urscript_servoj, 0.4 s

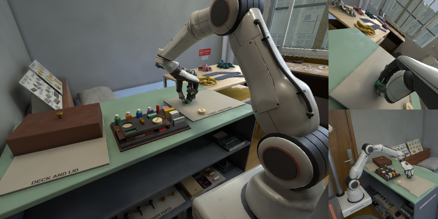R joints -1 31 86 -66 80 83, 690 -129 37, 0 -4 -100, 8 -100 4, 17, tips 21 47 176, 34 85 178, 9 86 177, -14 58 83, -30 58 75. Torso joints 413. Base. Camera -72 372 419, 81 -38 -44, -44 -90 -5
servoj([-0.0196, 0.5382, 1.5094, -1.1474, 1.3884, 1.4456])
rq_move(223)
set_thumb([0.021, 0.047, 0.176])
set_index([0.034, 0.085, 0.178])
set_middle([0.009, 0.086, 0.177])
set_ring([-0.014, 0.058, 0.083])
set_little([-0.030, 0.058, 0.075])
set_torso([0.413])
set_base([0.000, 0.000, 0.0000])

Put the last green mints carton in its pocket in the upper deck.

servoj([-0.0730, 0.3836, 1.6027, -1.1294, 1.3673, 1.3435])
rq_move(250)
set_thumb([0.022, 0.058, 0.173])
set_index([0.033, 0.079, 0.176])
set_middle([0.009, 0.081, 0.175])
set_ring([-0.015, 0.061, 0.079])
set_little([-0.030, 0.059, 0.072])
